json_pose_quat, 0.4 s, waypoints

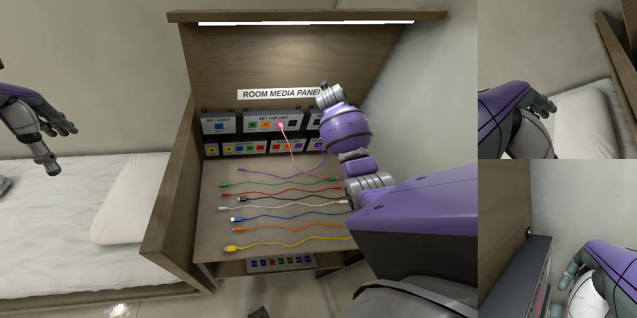R 458 -653 1003, 40 -31 -86, -51 -86 7, 10, tips 18 29 106, 17 65 108, 6 43 74, -10 41 66. L 468 152 1187, 0 0 -100, -100 0 0, 96, tips 15 12 123, 21 -106 124, 4 -106 125, -13 -107 122. Base. Head -27 46. Camera 130 -36 1377, 62 -31 -72, -45 -89 0
{"right": {"position": [0.458, -0.653, 1.003], "rotation": [0.104, 0.932, -0.247, 0.244], "gripper": 0.010, "thumb": [0.018, 0.029, 0.106], "index": [0.017, 0.065, 0.108], "middle": [0.006, 0.043, 0.074], "ring": [-0.010, 0.041, 0.066]}, "left": {"position": [0.468, 0.152, 1.187], "rotation": [0.000, 0.707, -0.707, 0.001], "gripper": 0.096, "thumb": [0.015, 0.012, 0.123], "index": [0.021, -0.106, 0.124], "middle": [0.004, -0.106, 0.125], "ring": [-0.013, -0.107, 0.122]}, "base": [0.000, 0.000, 0.000], "head": [-0.467, 0.799]}

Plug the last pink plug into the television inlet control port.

{"right": {"position": [0.444, -0.646, 1.020], "rotation": [0.104, 0.936, -0.238, 0.236], "ring": [-0.010, 0.040, 0.065]}, "left": {"position": [0.468, 0.153, 1.187]}}
